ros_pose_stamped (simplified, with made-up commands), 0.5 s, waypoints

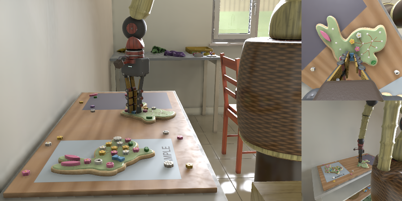R 542 95 46, 0 0 -100, -96 29 0, 15. Base. Camera 118 1092 353, 33 -91 -25, -94 -34 -1
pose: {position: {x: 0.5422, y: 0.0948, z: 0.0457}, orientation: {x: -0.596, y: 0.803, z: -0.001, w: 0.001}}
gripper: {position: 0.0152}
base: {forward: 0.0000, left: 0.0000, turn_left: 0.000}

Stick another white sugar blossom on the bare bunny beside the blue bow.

pose: {position: {x: 0.5423, y: 0.0952, z: 0.0482}, orientation: {x: -0.596, y: 0.803, z: -0.001, w: 0.002}}
gripper: {position: 0.0302}
